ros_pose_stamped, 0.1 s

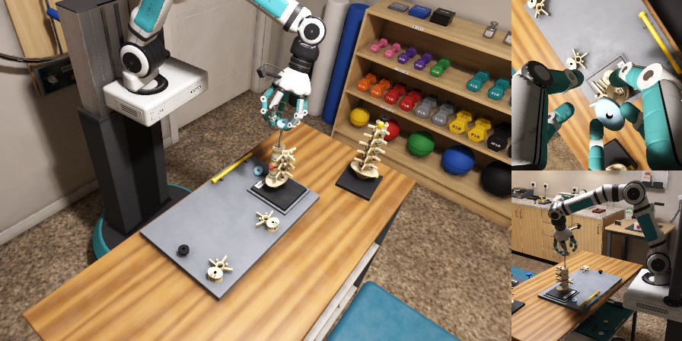R 574 10 310, -4 -38 -92, 13 92 -38, 57, tips 0 -36 146, 34 -11 146, 22 30 147, -22 29 147, -34 -11 146. Base. Camera 943 -790 921, -35 65 -68, 84 54 8
pose: {position: {x: 0.5739, y: 0.0099, z: 0.3102}, orientation: {x: -0.068, y: -0.979, z: 0.194, w: 0.006}}
gripper: {position: 0.0572}
thumb: {thumb_x: 0.0000, thumb_y: -0.0364, thumb_z: 0.1463}
index: {index_x: 0.0340, index_y: -0.0111, index_z: 0.1464}
middle: {middle_x: 0.0220, middle_y: 0.0296, middle_z: 0.1469}
ring: {ring_x: -0.0218, ring_y: 0.0294, ring_z: 0.1468}
little: {little_x: -0.0343, little_y: -0.0113, little_z: 0.1465}
base: {forward: 0.0000, left: 0.0000, turn_left: 0.000}

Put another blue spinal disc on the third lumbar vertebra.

pose: {position: {x: 0.5737, y: 0.0092, z: 0.3078}, orientation: {x: -0.068, y: -0.979, z: 0.194, w: 0.005}}
gripper: {position: 0.0426}
thumb: {thumb_x: 0.0000, thumb_y: -0.0367, thumb_z: 0.1464}
index: {index_x: 0.0350, index_y: -0.0111, index_z: 0.1463}
middle: {middle_x: 0.0149, middle_y: 0.0284, middle_z: 0.1455}
ring: {ring_x: -0.0140, ring_y: 0.0284, ring_z: 0.1449}
little: {little_x: -0.0342, little_y: -0.0115, little_z: 0.1462}
base: {forward: -0.0002, left: -0.0002, turn_left: 0.000}
